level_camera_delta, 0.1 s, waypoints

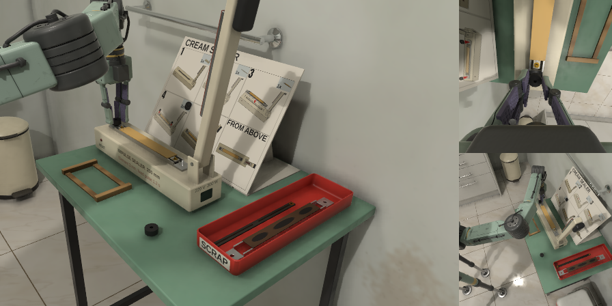R -270 379 953, 0 100 0, -64 0 -76, 23. Base. Camera 477, 2 44 90, 100 -5 0

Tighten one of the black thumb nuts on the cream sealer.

R501499500500544500511 B499500500
